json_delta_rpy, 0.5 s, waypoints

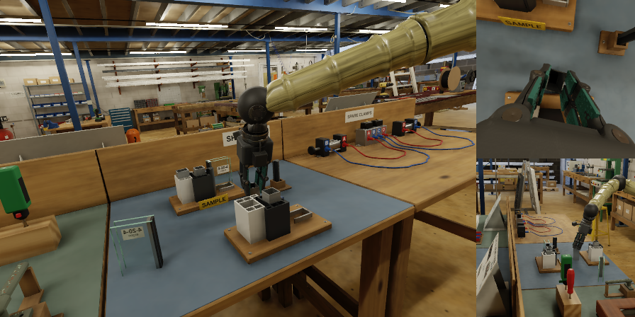R 860 -237 96, 31 -10 -95, -30 -95 0, 29. Camera 348 118 350, 82 -50 -27, -54 -83 -9

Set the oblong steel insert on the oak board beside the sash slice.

{"arm": {"position": {"x": -27.3, "y": 25.0, "z": 104.7}, "rotation": {"roll": 0.1, "pitch": -0.5, "yaw": -24.4}, "grip": 0.00}}
